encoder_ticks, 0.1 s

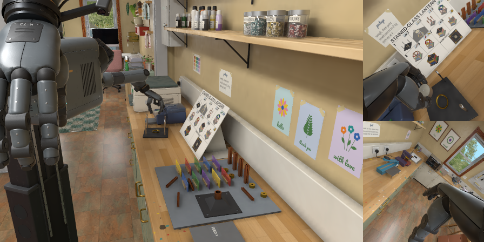R joints 62 114 -44 97 -100 91 -117, 479 -500 530, -1 0 -100, 50 -87 0, 96, tips 17 -13 122, 29 106 123, 6 107 125, -18 107 121. L joints -46 40 60 73 89 -64 -55, 40 775 146, 0 0 -100, -93 -35 0, 31, tips 17 -22 123, 25 -68 124, 6 -69 124, -13 -42 57. Torso joints 848. Base. Camera 740 -762 660, -31 89 -32, 94 33 0
2754,3342,1550,3155,907,3082,714,96,17,-13,122,29,106,123,6,107,125,-18,107,121,1530,2508,2729,2874,3056,1317,1426,31,17,-22,123,25,-68,124,6,-69,124,-13,-42,57,848,0,0,2048

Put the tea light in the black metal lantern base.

2755,3342,1550,3155,906,3082,714,96,17,-13,122,29,106,124,6,107,125,-18,107,121,1535,2508,2726,2867,3055,1319,1420,16,18,-37,120,25,-60,122,6,-62,122,-13,-41,58,848,0,0,2048
